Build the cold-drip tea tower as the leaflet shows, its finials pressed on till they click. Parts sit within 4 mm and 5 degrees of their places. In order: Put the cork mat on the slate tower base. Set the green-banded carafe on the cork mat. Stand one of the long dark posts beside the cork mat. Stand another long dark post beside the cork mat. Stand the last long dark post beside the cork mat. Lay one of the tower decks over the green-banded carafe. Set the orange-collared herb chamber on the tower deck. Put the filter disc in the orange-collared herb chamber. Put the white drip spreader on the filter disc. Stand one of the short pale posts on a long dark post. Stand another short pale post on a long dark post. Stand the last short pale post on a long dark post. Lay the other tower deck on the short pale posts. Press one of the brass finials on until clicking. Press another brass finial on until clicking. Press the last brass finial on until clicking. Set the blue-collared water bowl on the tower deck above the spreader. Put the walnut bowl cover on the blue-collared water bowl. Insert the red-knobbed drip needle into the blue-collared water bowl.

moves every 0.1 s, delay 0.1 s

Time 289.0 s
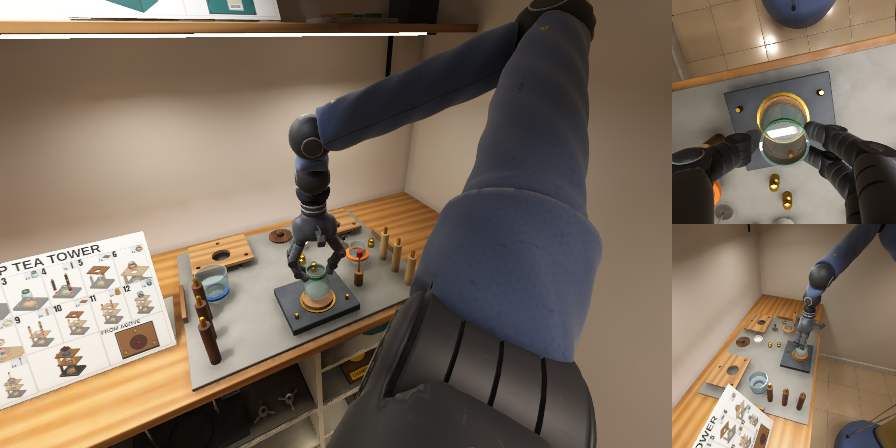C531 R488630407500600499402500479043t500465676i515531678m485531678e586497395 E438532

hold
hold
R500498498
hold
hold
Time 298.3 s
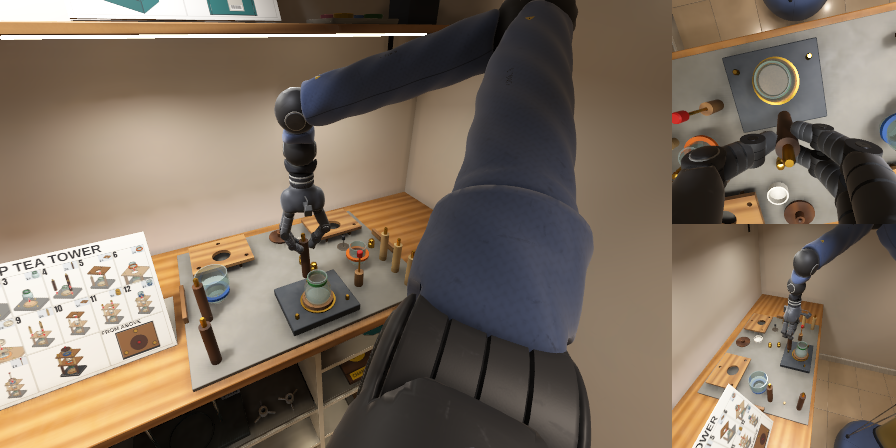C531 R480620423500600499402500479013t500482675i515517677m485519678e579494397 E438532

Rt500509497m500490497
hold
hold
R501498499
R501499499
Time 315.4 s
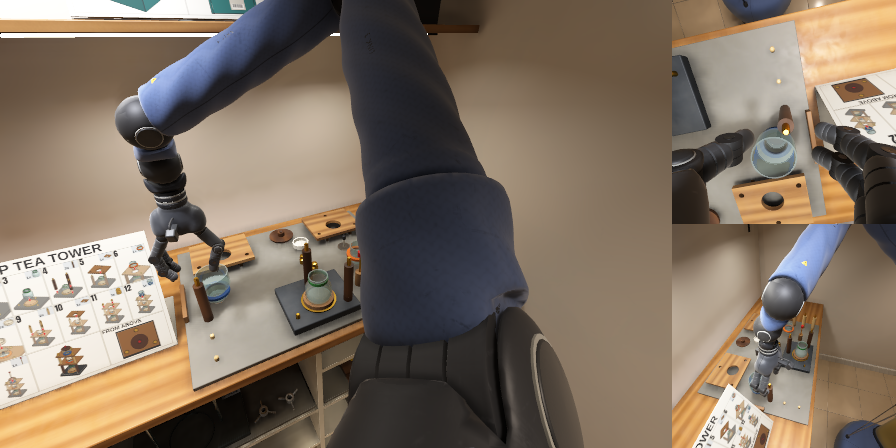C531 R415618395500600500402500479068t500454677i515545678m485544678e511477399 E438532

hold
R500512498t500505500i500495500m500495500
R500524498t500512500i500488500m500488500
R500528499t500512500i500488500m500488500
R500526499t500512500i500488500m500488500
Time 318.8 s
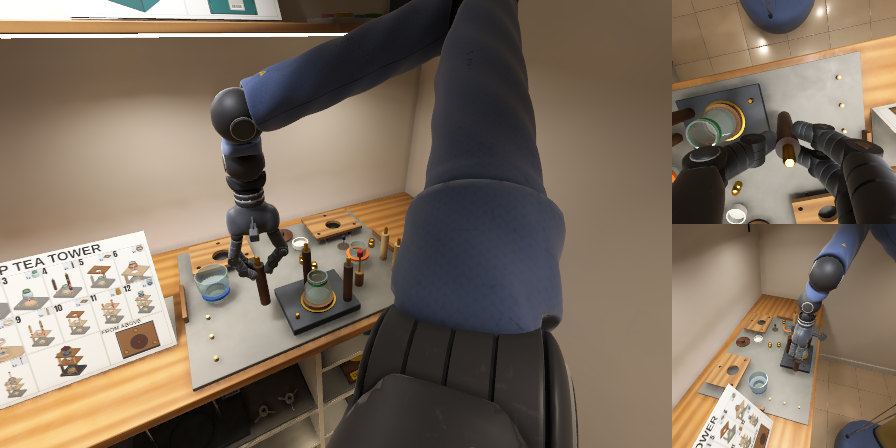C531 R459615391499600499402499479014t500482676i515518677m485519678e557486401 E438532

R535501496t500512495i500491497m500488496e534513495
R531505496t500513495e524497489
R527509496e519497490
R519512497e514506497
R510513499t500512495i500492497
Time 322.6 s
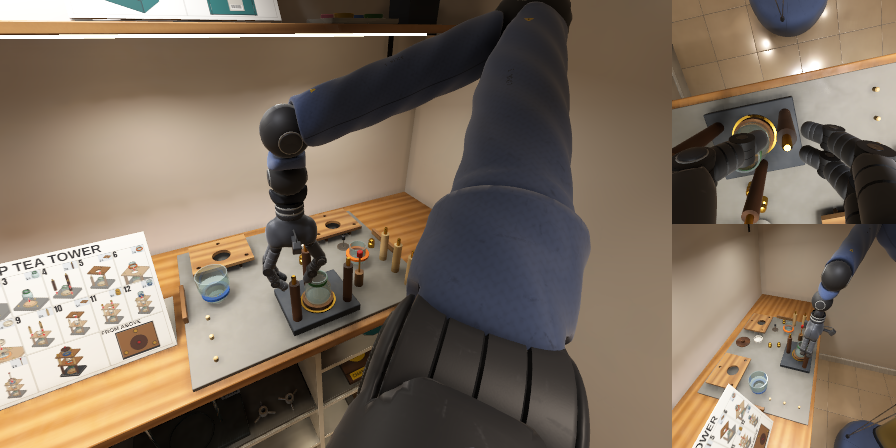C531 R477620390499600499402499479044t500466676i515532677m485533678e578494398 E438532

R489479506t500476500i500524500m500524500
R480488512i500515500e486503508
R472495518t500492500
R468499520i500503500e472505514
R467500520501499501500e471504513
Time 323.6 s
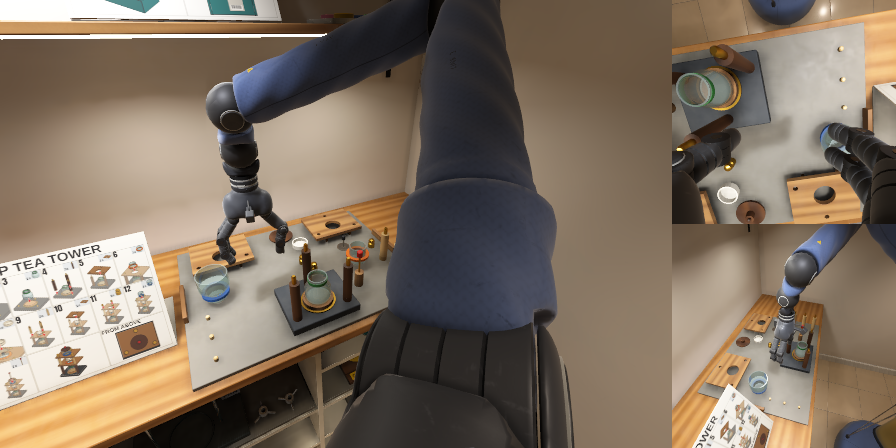C531 R448615410500600499404500474099t500439677i515560678m485560678e551486402 E438532

R458509527501494501500
R459510527501494501500
R459511527501494501500
R459511527501494501500
R460513527501494501500
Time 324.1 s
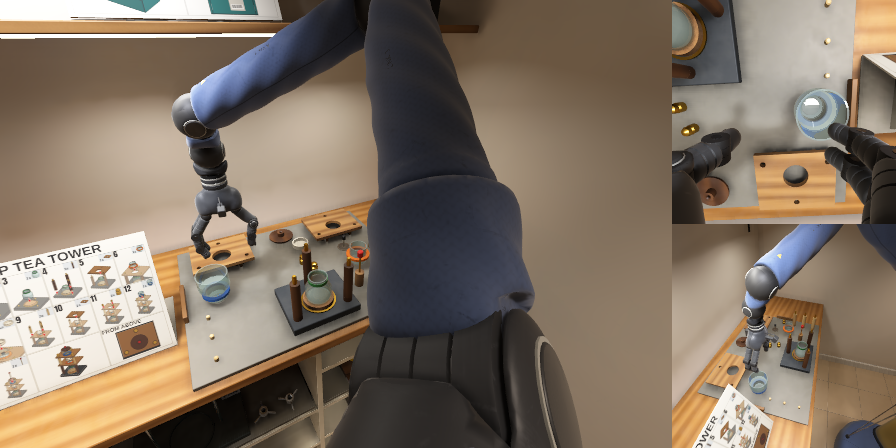C531 R425622425501600499407501463099t500439677i515560678m485560678e523483404 E438532

R460514527501494501500
R461516527501495501500
R461518526501496501500
R464520525
R467523523502498502500
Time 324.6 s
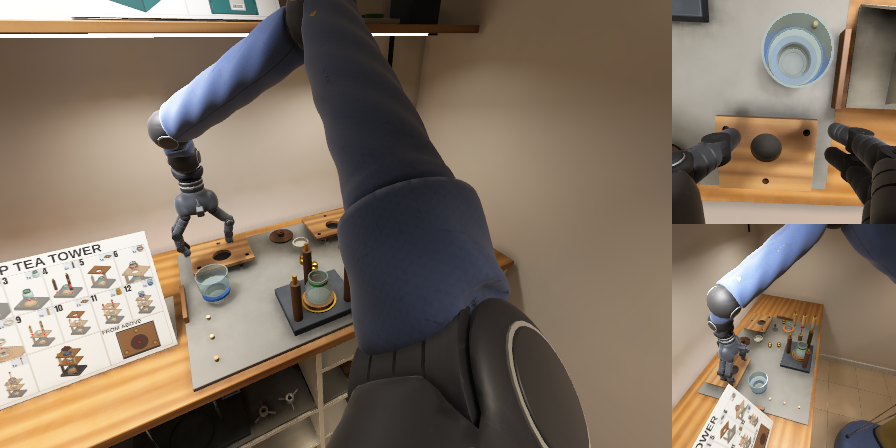C531 R402632439502600498411501455099t500439677i515560678m485560678e496489403 E438532

R474524518
R482524513501500501500
R490520507
R496515502
R500508500
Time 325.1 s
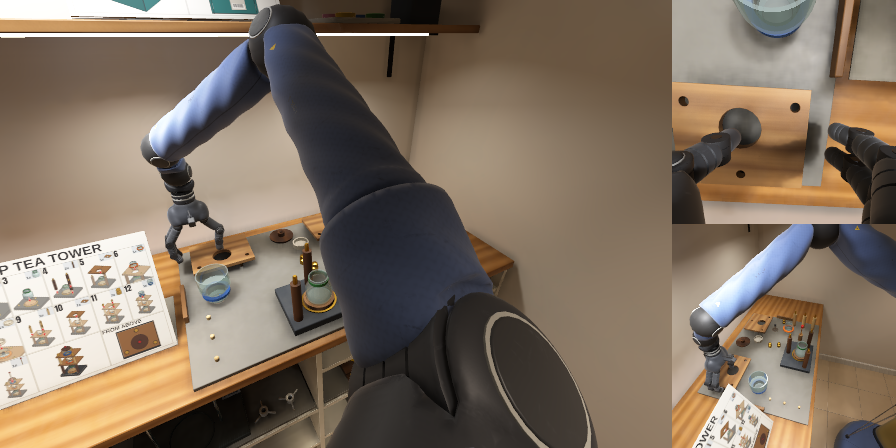C531 R392645447501600499411500454099t500439677i515560678m485560678e479500403 E438532

hold
hold
R501500498t500502500i500499500m500499500
R501507498t500511500i500490500m500490500
R501514499t500513500i500488500m500488500
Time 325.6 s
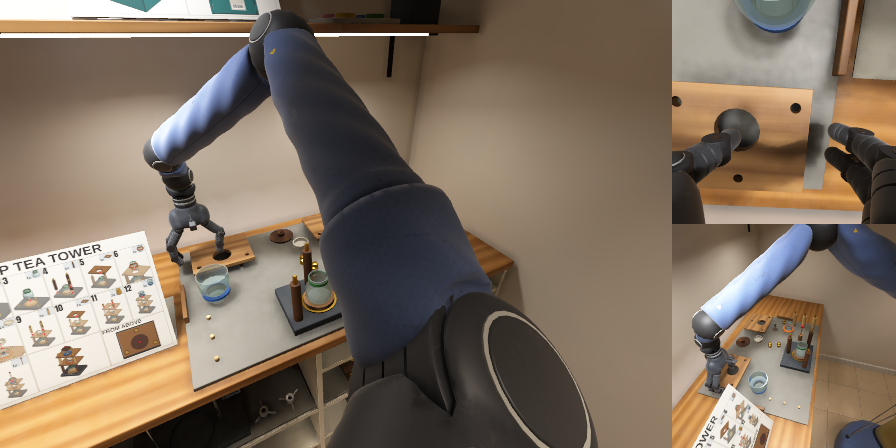C531 R391648447500600499411500454098t500439677i515560678m485560678e479502404 E438532

R500515499t500510500i500488500m500488500
R500511499t500507500i500488500m500488500
R501505499t500511500i500488500m500488500
R501500499t500502500i500498500m500498500
Rt500511498i500493499m500493499
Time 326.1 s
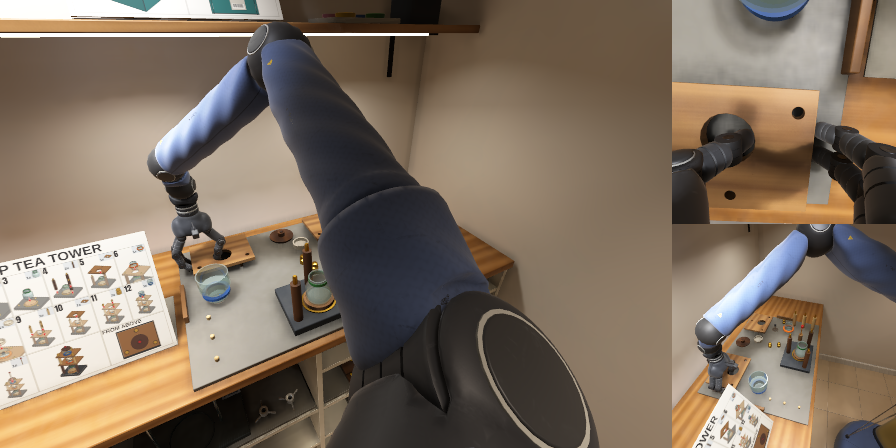C531 R392654447501600499411500454063t500456677i515542678m485542678e477506405 E438532

R500498499501500500500t500520495i500486497m500486497
Rt500528492i500478495m500478495
hold
Rt500529492i500476495m500476495
hold
R501496498t500529492i500476495m500476495
R501489498
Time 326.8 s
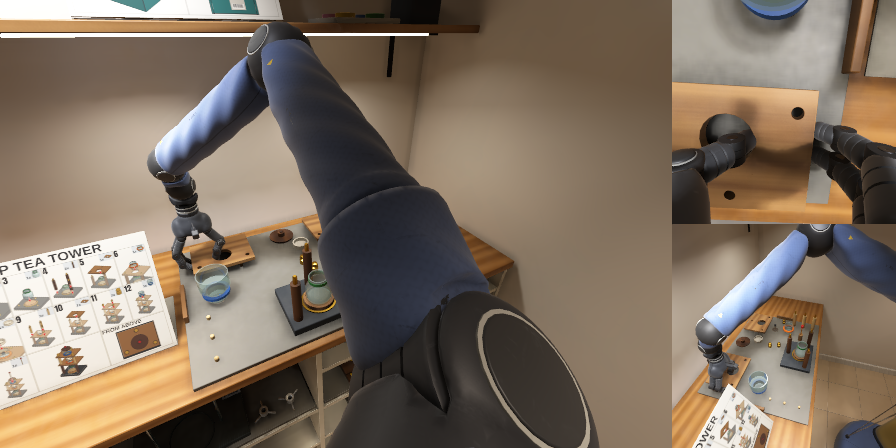C531 R391655447500600500411500454059t500459676i515540677m485540678e477506405 E438532

R501481498
R504469496
R509460494
R517456489
R526457484
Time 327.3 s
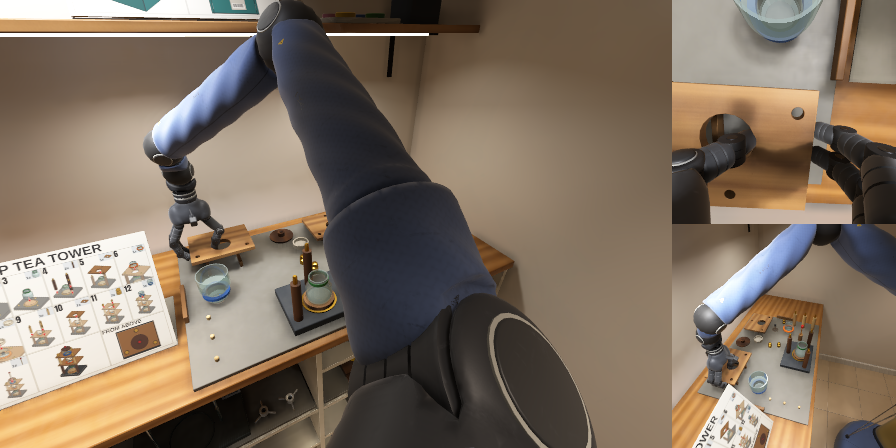C531 R394641445500600500411500454059t500459676i515540677m485540678e483498404 E438532

R531460481
R535465479
R538470477
R539472476
R540474476
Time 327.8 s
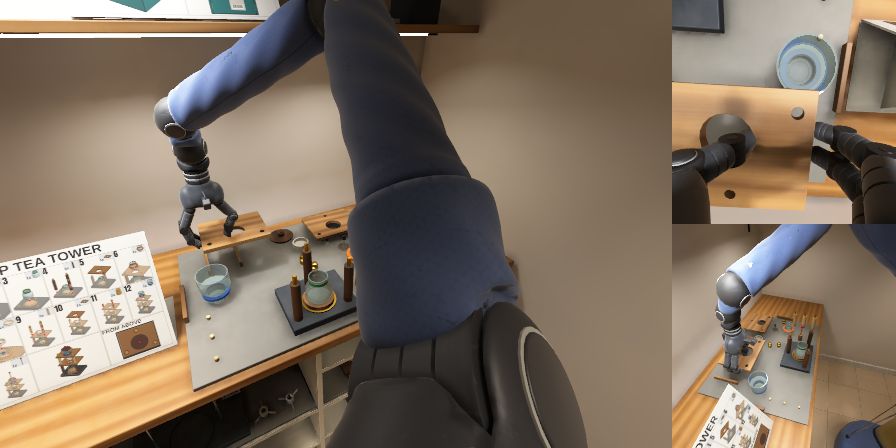C531 R412622435499600500411500454059t500459676i515540677m485540678e505484403 E438532

R542477475t500528493i500477495m500477495
R543479474
R543481474
R543482474
R544484473
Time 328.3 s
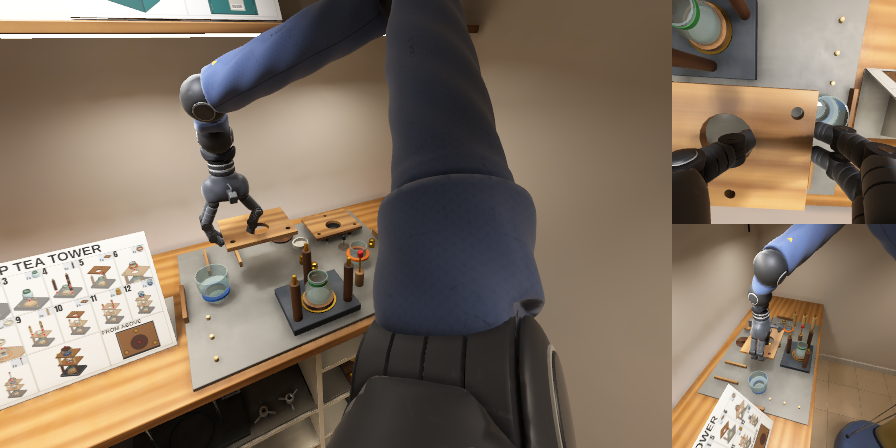C531 R435611422499600500411500454059t500458676i515540677m485540678e532479401 E438532

R544486474
R543487474499499499500
R541490475
R540493476i500479495m500478495
R539497476
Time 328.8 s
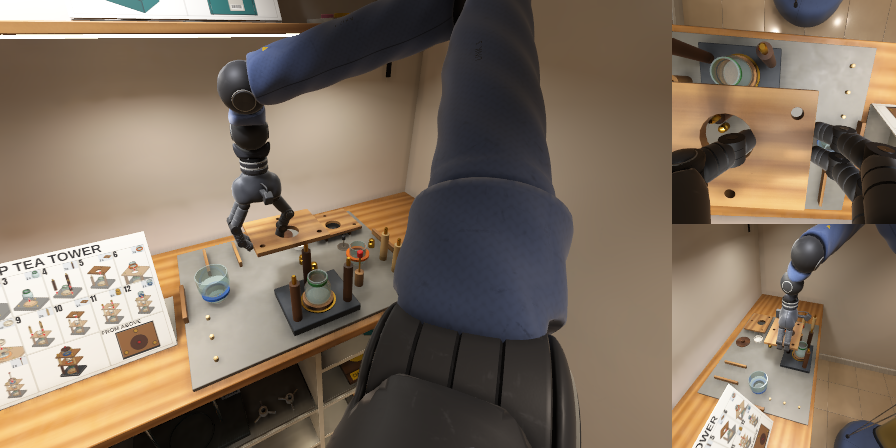C531 R457605409499600500412499453059t500458676i515540677m485540678e559482398 E438532

R538501477500500498500e534511493
R532508480e527512495
R524514485e518514500
R514516491e508513504
R506514495e501509505
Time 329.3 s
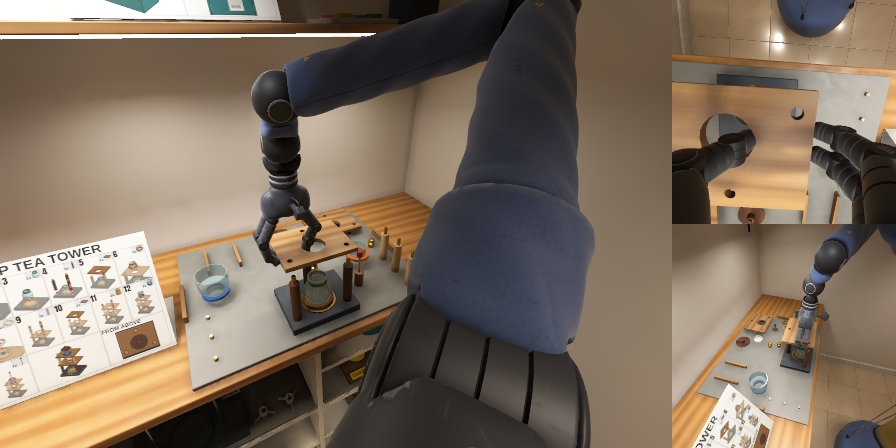C531 R474610400499600500412499453059t500458676i515540677m485540678e577489395 E438532

R502509498
hold
hold
hold
R500498498
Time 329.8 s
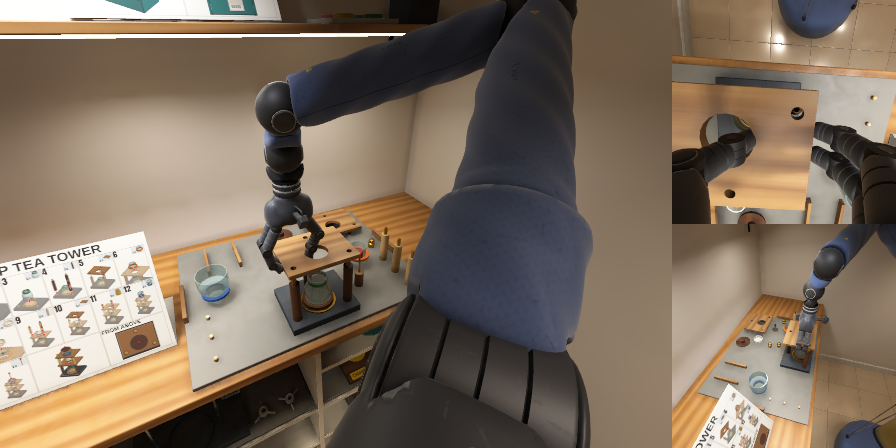C531 R475613400500600499412500453059t500458676i515540677m485540678e578492396 E438532

R499500498501501499500
R499502498
R500503498502501500500
R501503498502500500500
R501503498
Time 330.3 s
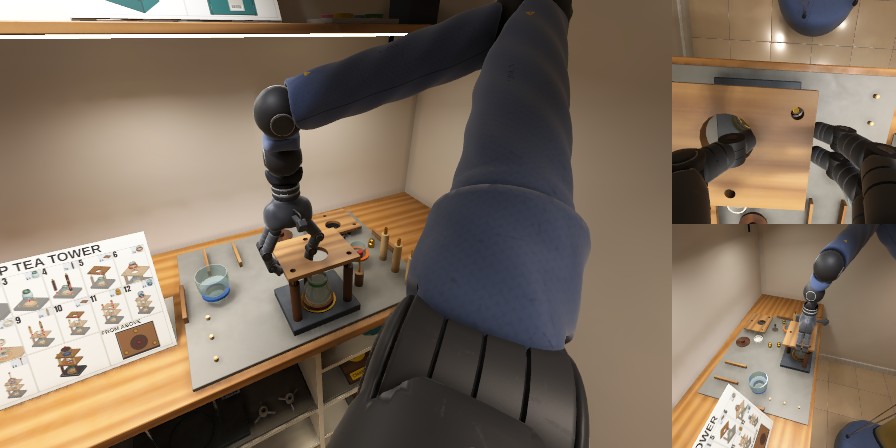C531 R475615399500600501411501455059t500458676i515540677m485540678e577492397 E438532

R500503498501500499500
R500504499
R500503499
R500503499
R500503498
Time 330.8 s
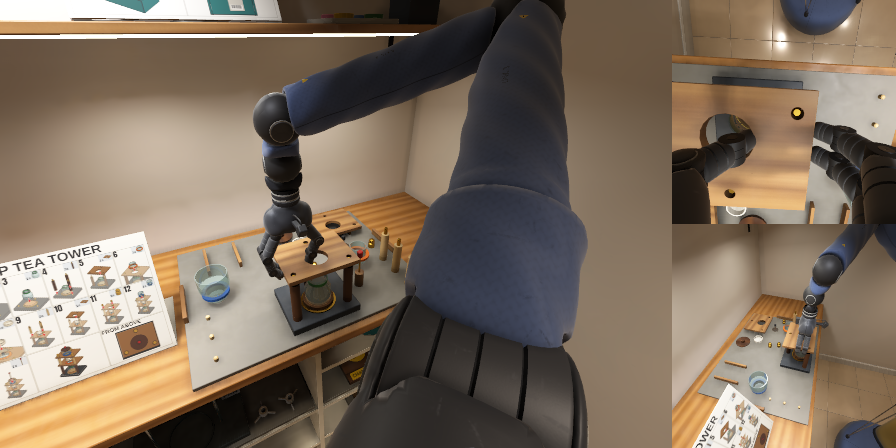C531 R475618399501600501411502454059t500458676i515540677m485540678e575493398 E438532

R500504498
R501504498
R501504499
R500502499
R500501498
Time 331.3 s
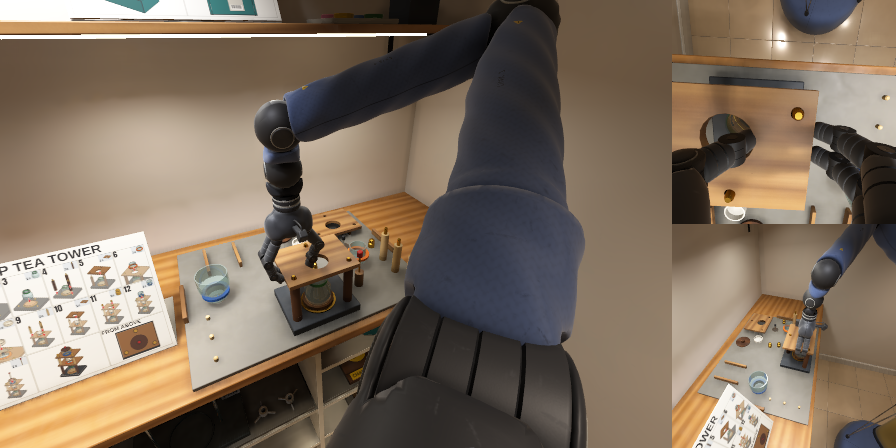C531 R475621399501600501411502454059t500458676i515540677m485540678e575495399 E438532

R500500498
hold
R500499499
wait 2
R500498498500500500500t500520496i500485498m500485497
R500497498t500506499i500495499m500495499
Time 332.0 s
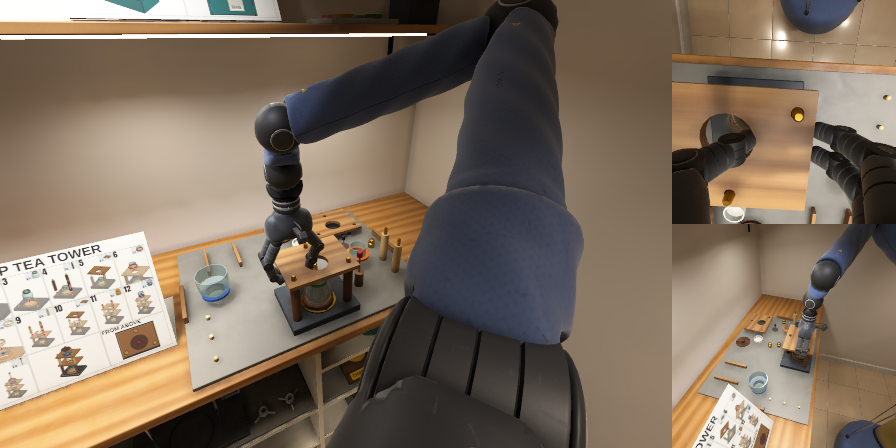C531 R475622399501600501411502454059t500458676i515540677m485540678e574496400 E438532

Rt500499500i500501500m500501500
R500495499t500498500i500502500m500502500
R500487499t500497500i500503500m500503500
R501478499t500496500i500504500m500505500
R502473500t500489500i500512500m500512500
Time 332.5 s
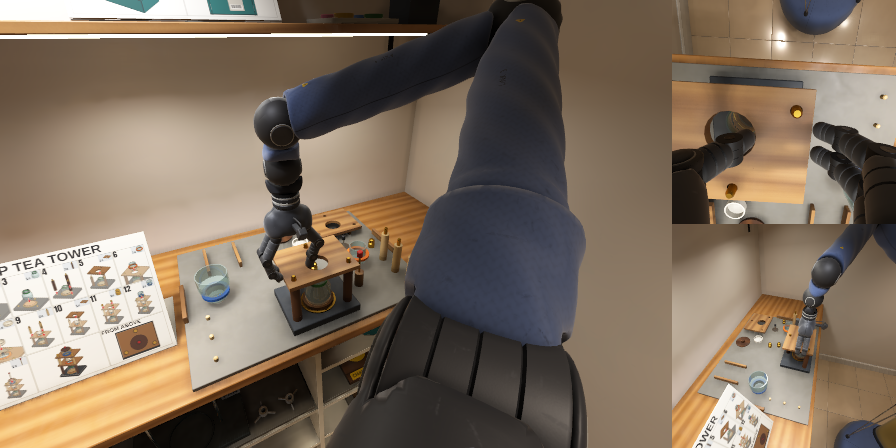C531 R475619399501600501411501454065t500455676i515543678m485543678e575494399 E438532

R505472503
R511477511e512485485
R517485520e511475479
R524491530500499500500e514481480
R529494536500497500500e519494486
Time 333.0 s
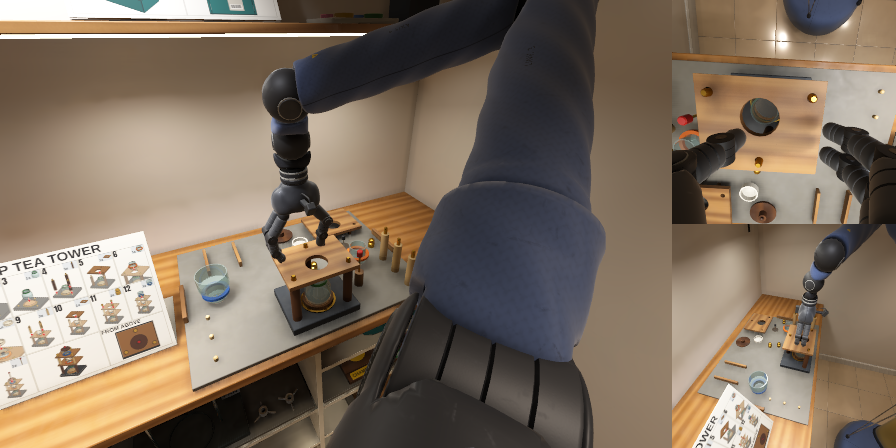C531 R480608407501600501411501454087t500445676i515554678m485554678e580484391 E438532

R533497540500496500500e519500489
R533497540500495500500e515498490
R532497539501494500500
R532497539501493499500
R533498539501493499500
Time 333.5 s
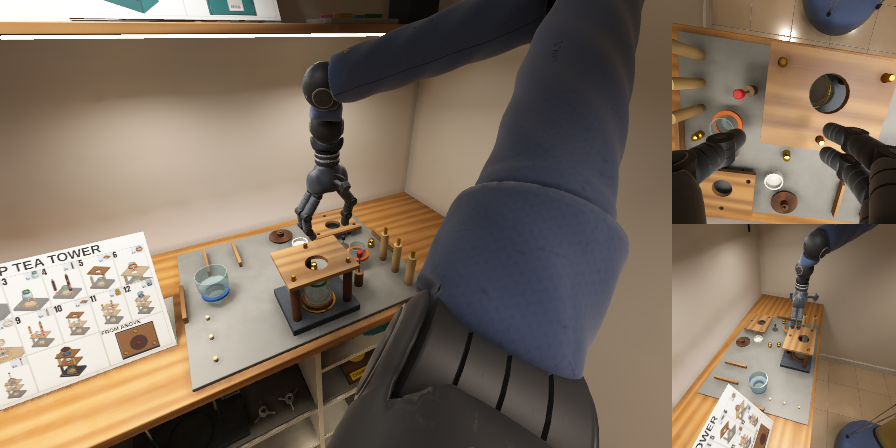C531 R497607429500600500416500446087t500444676i515554678m485554678e590482383 E438532

R533500539501493499500
R531505538501494499500
R529512535501494500500
R524522529501495500500
R519531522501496499500e494515514
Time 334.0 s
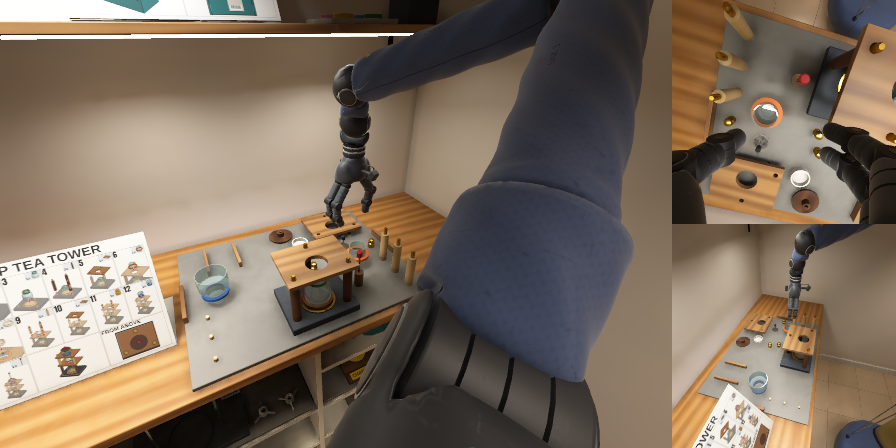C531 R514611450500600499423499436087t500444676i515554678m485554678e592482382 E438532

R512538515501497499500
R507542508501498500500
R504538503
R502531500
R501522499
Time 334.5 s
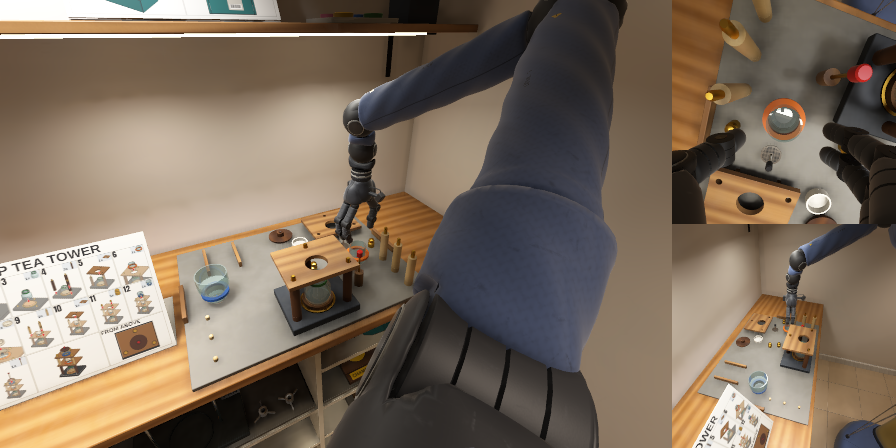C531 R519632457500600499426500433087t500444676i515554678m485554678e590492389 E438532

R500515498
R500506499
hold
hold
R500508498t500505500i500495500m500495500
